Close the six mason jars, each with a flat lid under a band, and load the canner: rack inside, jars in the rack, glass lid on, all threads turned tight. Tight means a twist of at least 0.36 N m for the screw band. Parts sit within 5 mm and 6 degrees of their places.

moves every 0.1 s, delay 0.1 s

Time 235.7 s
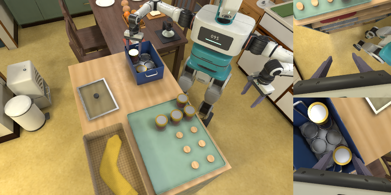C555 R479745522495599485405500530078e519687597 L648723400500600500472500596084e720674411

R500497500
R500486500
R501475498
R506466492
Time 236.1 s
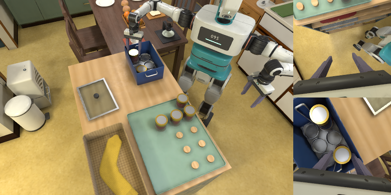C555 R479741522495599485405500530078e519687597 L648723400500600500472500596084e720674411

R513462483e485498487
R522470472500499500500
R529481462500499500508
R534493455501499500500
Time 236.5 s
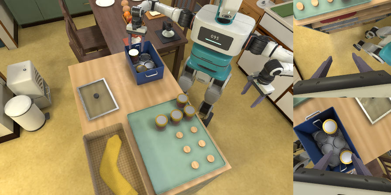C555 R486727513495599484405500530078e513686591 L648723400500600500472500596084e720674411

R537500452
R539503451500498499500
R539504451
R538504451499499499500
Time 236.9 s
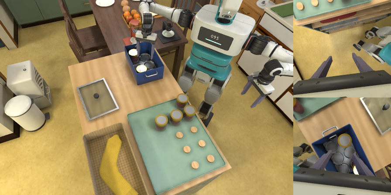C555 R502726492495599486404499528086e501679576 L648723400500600500472500596084e720674411

R538503450499499499500e481481445
R538503450499498499500
R538503450
R538504450499499500500
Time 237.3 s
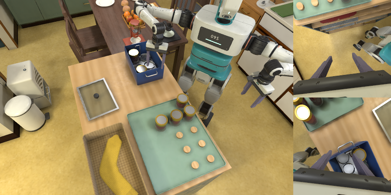C555 R519728470496599486403500526086e493671552 L648723400500600500472500596084e720674411

R538504450499499500500e503487435
R538504450499498499500e509489437
R537503449e514492439
R537503449498499500500
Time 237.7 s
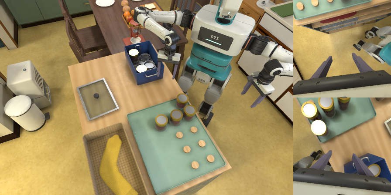C555 R535730448496599486403500524086e493665522 L648723400500600500472500596084e720674411

R537504450498499500500
R537504451499498500500
R535505453
R528507462
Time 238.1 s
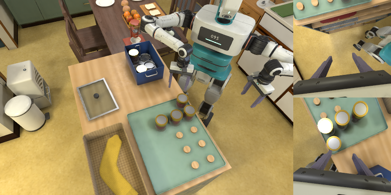C555 R552731427496599486403499522086e504664497 L648723400500600500472500596084e720674411

R519508473
R508505485
hold
R499500499499499500500
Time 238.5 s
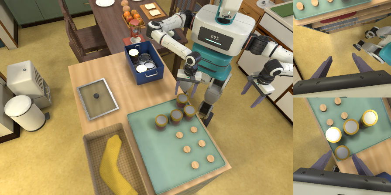C555 R559734417496599485403499522086e513665484 L648723400500600500472500596084e720674411

hold
hold
R500512500
R500523500
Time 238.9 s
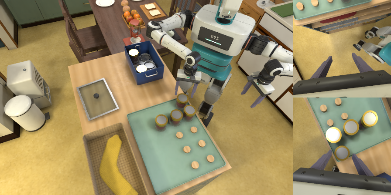C555 R559734417496599485402500521086e513666485 L648723400500600500472500596084e720674411

R499526500
R500522500
R500514500
R500505499499500499478
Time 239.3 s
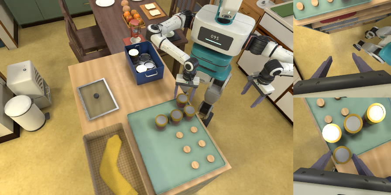C555 R559745417496599485402500521086e512671484 L648723400500600500472500596084e720674411

hold
R500500501500500500500
hold
R500498500
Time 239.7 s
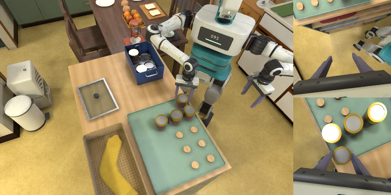C555 R559745417497599484402500522074e512672484 L648723400500600500472500596084e720674411

R500486500e502489500
R500470500
R500452500
R498441502
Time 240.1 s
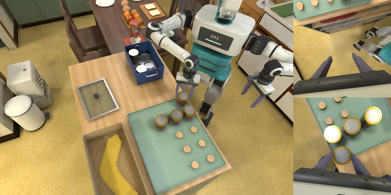C555 R559737417497599485402500521074e512668485 L648723400500600500472500596084e720674411

R492442508500501500500
R485452517500502500500
R475466529500503500500
R466478539500504500500
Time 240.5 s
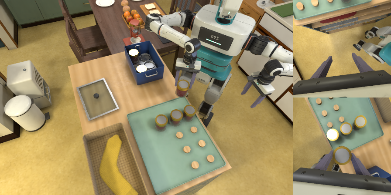C555 R554714423497599485403500523074e511657490 L648723400500600500472500596084e720674411

R460489545500504500500
R458497548500504500500
R457499549500504500500e476508558
R457499549501505500500e481509560
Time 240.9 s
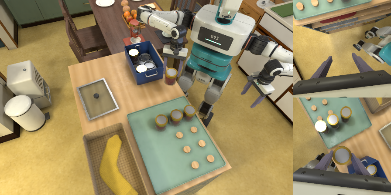C555 R537711443496599484404501529074e499657511 L648723400500600501472499596084e720674412

R457500549501505500500e487512559
R457500549501504500500e492514560
R457499549501504500500
R457499549501505501500
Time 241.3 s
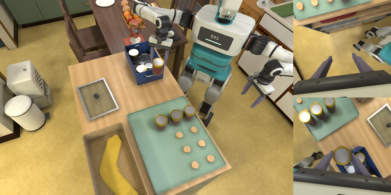C555 R518711464495599485406501535074e493663538 L648723400500600501472499596084e720674412

R457500549501505501500
R457500549500505500500
R457499549500504500500
R459499546501504501500
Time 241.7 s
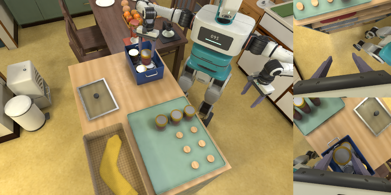C555 R502711483494599485409501541074e495671562 L648723400500600501472499596084e720674412

R467499537501504500500
R476499527500503500500
R487499515
hold
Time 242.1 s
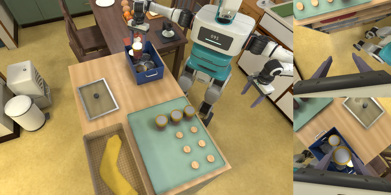C555 R487711500493599485411501546074e501678576 L648723400500600500472500596084e720674412

R499499500
hold
hold
R500506499
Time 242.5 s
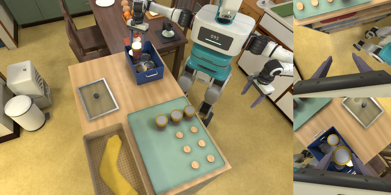C555 R486711501493599486411501546074e502678577 L648723400500600500472500596084e720674411

R501513499
R501522500
R500531500
R500544500
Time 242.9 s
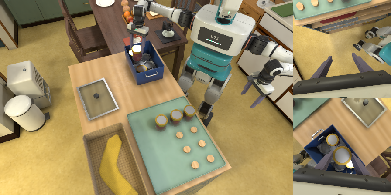C555 R486719501493599486411500546074e503679579 L648723400500600500472500596084e720674411

R501551501
R501543501
R500530501
R500520500e502503501
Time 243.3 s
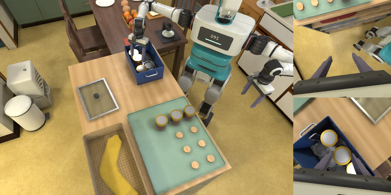C555 R486739501493599486411501546074e506681583 L648723400500600500472500596084e720674411

R501514500e501503500
R500507500e501502500
R500503500500500500510
R501501500501500500505
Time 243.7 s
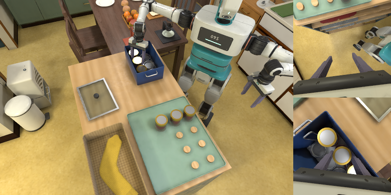C555 R486744501493599485411501546074e506682584 L648723400500600500472500596084e720675411

hold
hold
R500501501500500500500
hold
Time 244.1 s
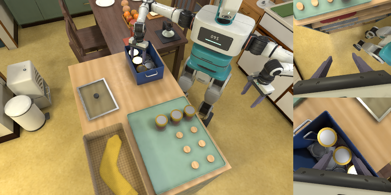C555 R486744501493599486411500546079e506682583 L648723400500600500472500596084e720675411

R500498500
R501486499
R502472497
R506464489
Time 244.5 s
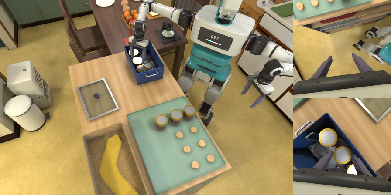C555 R486742500493599486411500546079e506682583 L648723400500600500472500596084e720675411

R511463478499500500500
R519472464499499501500
R525485453499499501508e479483457
R529496445499499501500e479481451
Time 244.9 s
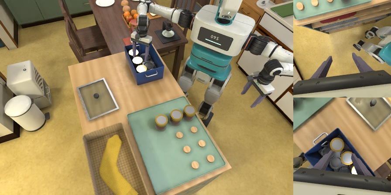C555 R493727488492598484411500545079e500679574 L648723400500600500472500596084e720675411

R530502442498498501500e483481445
R531505442498498500500
R531505442497499500500
R531505441497499501500
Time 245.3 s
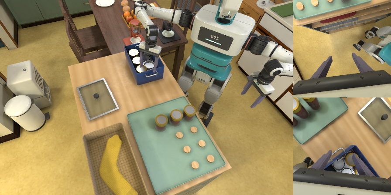C555 R506727463491598483410499544087e492671550 L648723400500600500472500596084e720674411

R531505441497499501500
R532505441497498500500e508493440
R531506441497498500500e514494440
R531505441497499501500
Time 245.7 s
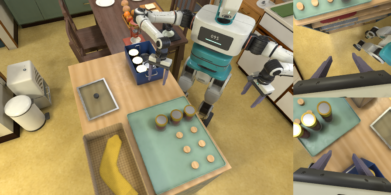C555 R520730437490597480409500542087e493667522 L648723400500600500472500596084e720674411

R531505441497499501500
R531505440496498501500
R530505441
R530505441497499500500
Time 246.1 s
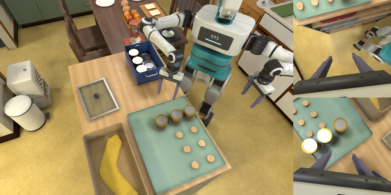C555 R533732412489597477408499540087e503667496 L648723400500600500472500596084e720674411

R529505443497498501500
R523504454497498501500
R516503467
R507502482
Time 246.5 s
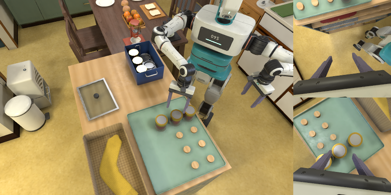C555 R544733392489596475408499539087e520669477 L648723400500600500472500596084e720674411

R501501493498500500500
hold
R499500500
R499502500
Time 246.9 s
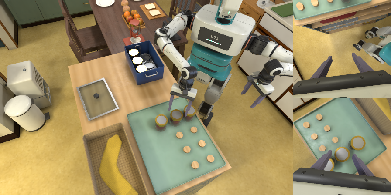C555 R546734387489596473408500538087e524670474 L648723400500600500472500596084e720674411

R499512500
R499522501
R499525500
R500522500
